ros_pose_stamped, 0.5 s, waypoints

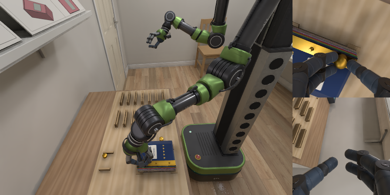R 500 -193 1127, 70 68 -21, 15 15 98, 11, tips 0 -14 145, 12 14 147, -12 14 147. L 563 488 879, -12 -3 -99, 96 24 -12, 14, tips 0 17 146, 12 -14 147, -12 -14 147. Base. Camera 505 800 1452, 4 -79 -62, -100 0 -7
right_pose: {position: {x: 0.5003, y: -0.1926, z: 1.1274}, orientation: {x: 0.303, y: 0.717, z: 0.578, w: 0.244}}
right_gripper: {position: 0.0108}
right_thumb: {thumb_x: 0.0000, thumb_y: -0.0141, thumb_z: 0.1450}
right_index: {index_x: 0.0115, index_y: 0.0141, index_z: 0.1471}
right_middle: {middle_x: -0.0115, middle_y: 0.0135, middle_z: 0.1467}
left_pose: {position: {x: 0.5634, y: 0.4879, z: 0.8787}, orientation: {x: -0.614, y: -0.787, z: 0.048, w: 0.037}}
left_gripper: {position: 0.0138}
left_thumb: {thumb_x: 0.0000, thumb_y: 0.0172, thumb_z: 0.1458}
left_index: {index_x: 0.0115, index_y: -0.0136, index_z: 0.1472}
left_middle: {middle_x: -0.0115, middle_y: -0.0137, middle_z: 0.1472}
base: {forward: 0.0000, left: 0.0000, turn_left: 0.000}

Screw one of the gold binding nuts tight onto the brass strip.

right_pose: {position: {x: 0.5004, y: -0.1926, z: 1.1273}, orientation: {x: 0.303, y: 0.717, z: 0.579, w: 0.244}}
right_thumb: {thumb_x: 0.0000, thumb_y: -0.0142, thumb_z: 0.1450}
right_index: {index_x: 0.0115, index_y: 0.0139, index_z: 0.1471}
right_middle: {middle_x: -0.0115, middle_y: 0.0130, middle_z: 0.1470}
left_pose: {position: {x: 0.5643, y: 0.4860, z: 0.8781}, orientation: {x: -0.836, y: -0.545, z: 0.033, w: 0.052}}
left_gripper: {position: 0.0000}
left_thumb: {thumb_x: 0.0000, thumb_y: -0.0024, thumb_z: 0.1368}
left_index: {index_x: 0.0115, index_y: 0.0004, index_z: 0.1403}
left_middle: {middle_x: -0.0115, middle_y: 0.0007, middle_z: 0.1405}
base: {forward: 0.0000, left: -0.0003, turn_left: 0.000}
